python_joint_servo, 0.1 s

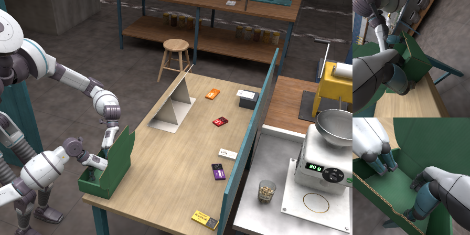R joints 57 35 -50 121 22 -82 44, 629 -44 803, 0 1 -100, 96 27 0, 74, tips 18 11 153, 30 105 155, 6 105 154. L joints 47 44 -34 119 62 -58 -52, 625 108 810, 44 -6 -89, -3 100 -8, 7, tips 22 -48 151, 30 -75 152, 6 -75 153. Torso joints 441. Base. Camera 1396 -1086 2135, -27 75 -60, 93 36 3
right.servo_j([0.999, 0.602, -0.866, 2.117, 0.388, -1.431, 0.765])
right.gripper.move(0.074)
right.move_thumb(0.018, 0.011, 0.153)
right.move_index(0.030, 0.105, 0.155)
right.move_middle(0.006, 0.105, 0.154)
left.servo_j([0.823, 0.769, -0.600, 2.085, 1.077, -1.014, -0.906])
left.gripper.move(0.007)
left.move_thumb(0.022, -0.048, 0.151)
left.move_index(0.030, -0.075, 0.152)
left.move_middle(0.006, -0.075, 0.153)
torso.move(0.441)
base.move(0.000, 0.000, 0.000)

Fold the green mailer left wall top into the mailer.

right.servo_j([0.987, 0.604, -0.871, 2.114, 0.367, -1.414, 0.771])
right.move_thumb(0.021, 0.011, 0.153)
right.move_middle(0.006, 0.106, 0.154)
left.servo_j([0.754, 0.790, -0.541, 2.058, 1.240, -0.876, -1.015])
left.gripper.move(0.000)
left.move_thumb(0.023, -0.056, 0.148)
left.move_index(0.029, -0.073, 0.152)
left.move_middle(0.006, -0.071, 0.152)
